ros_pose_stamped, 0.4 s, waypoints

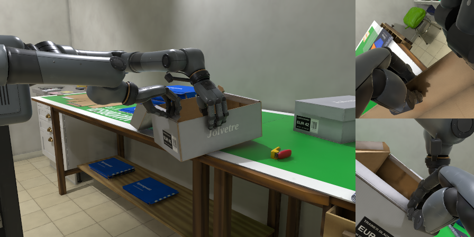R 347 455 988, 10 58 -81, 16 79 59, 0, tips 18 43 119, 24 53 119, 6 58 120, -14 64 121. L 436 553 954, 3 15 -99, -97 23 1, 0, tips 15 -39 122, 24 -52 123, 6 -52 124, -13 -53 120. Camera 1017 -96 1157, -73 65 -21, 66 75 -1
right_pose: {position: {x: 0.3472, y: 0.4552, z: 0.9880}, orientation: {x: 0.092, y: 0.946, z: 0.311, w: 0.022}}
right_gripper: {position: 0.0000}
right_thumb: {thumb_x: 0.0182, thumb_y: 0.0426, thumb_z: 0.1192}
right_index: {index_x: 0.0241, index_y: 0.0528, index_z: 0.1193}
right_middle: {middle_x: 0.0056, middle_y: 0.0579, middle_z: 0.1197}
right_ring: {ring_x: -0.0141, ring_y: 0.0642, ring_z: 0.1208}
left_pose: {position: {x: 0.4364, y: 0.5532, z: 0.9540}, orientation: {x: -0.617, y: 0.783, z: 0.050, w: 0.056}}
left_gripper: {position: 0.0000}
left_thumb: {thumb_x: 0.0154, thumb_y: -0.0394, thumb_z: 0.1224}
left_index: {index_x: 0.0239, index_y: -0.0516, index_z: 0.1233}
left_middle: {middle_x: 0.0056, middle_y: -0.0523, middle_z: 0.1239}
left_ring: {ring_x: -0.0131, ring_y: -0.0529, ring_z: 0.1204}

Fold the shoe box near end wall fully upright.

right_pose: {position: {x: 0.3486, y: 0.4596, z: 0.9759}, orientation: {x: 0.093, y: 0.948, z: 0.305, w: 0.024}}
right_thumb: {thumb_x: 0.0192, thumb_y: 0.0506, thumb_z: 0.1152}
right_index: {index_x: 0.0246, index_y: 0.0552, index_z: 0.1213}
right_middle: {middle_x: 0.0056, middle_y: 0.0643, middle_z: 0.1227}
right_ring: {ring_x: -0.0141, ring_y: 0.0646, ring_z: 0.1203}
left_pose: {position: {x: 0.4370, y: 0.5541, z: 0.9513}, orientation: {x: -0.620, y: 0.782, z: 0.046, w: 0.050}}
left_thumb: {thumb_x: 0.0234, thumb_y: -0.0736, thumb_z: 0.1033}
left_index: {index_x: 0.0229, index_y: -0.0336, index_z: 0.1134}
left_middle: {middle_x: 0.0056, middle_y: -0.0396, middle_z: 0.1167}
left_ring: {ring_x: -0.0120, ring_y: -0.0448, ring_z: 0.1169}
